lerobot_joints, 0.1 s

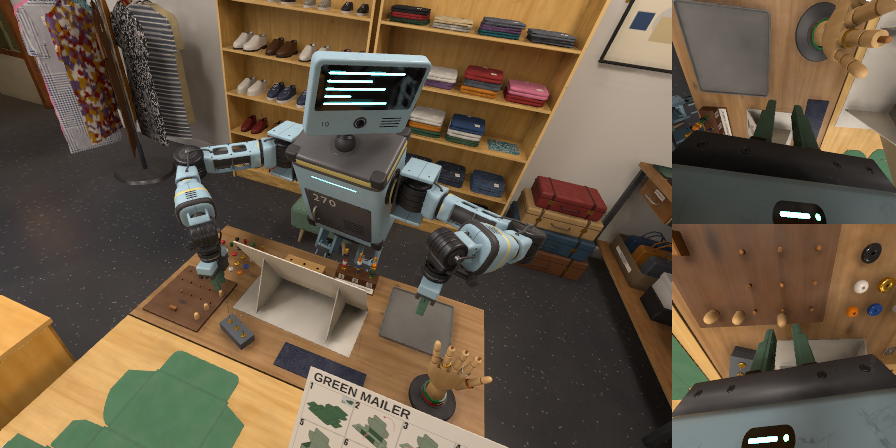R joints 111 48 -103 103 -91 71 127, 484 -231 850, -3 11 -99, -96 -29 0, 23. L joints 114 80 -75 122 98 -102 -49, 386 392 1030, 1 -1 -100, 100 -3 1, 23. Torso joints 425. Base. Camera 1015 377 1703, -74 -30 -60, -45 89 10
{"right_j1.pos": 111.4, "right_j2.pos": 48.5, "right_j3.pos": -103.4, "right_j4.pos": 103.3, "right_j5.pos": -90.6, "right_j6.pos": 71.2, "right_j7.pos": 127.4, "right_grip.pos": 21, "left_j1.pos": 114.5, "left_j2.pos": 80.0, "left_j3.pos": -74.8, "left_j4.pos": 121.9, "left_j5.pos": 97.9, "left_j6.pos": -102.0, "left_j7.pos": -48.7, "left_grip.pos": 21, "t1.pos": 425.3, "forward.pos": 0.0, "left.pos": 0.0, "turn_left.pos": 0.0}

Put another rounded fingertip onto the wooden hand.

{"right_j1.pos": 110.9, "right_j2.pos": 48.3, "right_j3.pos": -103.6, "right_j4.pos": 103.1, "right_j5.pos": -91.0, "right_j6.pos": 70.9, "right_j7.pos": 127.3, "right_grip.pos": 21, "left_j1.pos": 114.5, "left_j2.pos": 80.0, "left_j3.pos": -74.9, "left_j4.pos": 121.9, "left_j5.pos": 97.9, "left_j6.pos": -102.0, "left_j7.pos": -48.7, "left_grip.pos": 21, "t1.pos": 425.4, "forward.pos": 0.0, "left.pos": -0.1, "turn_left.pos": 0.0}
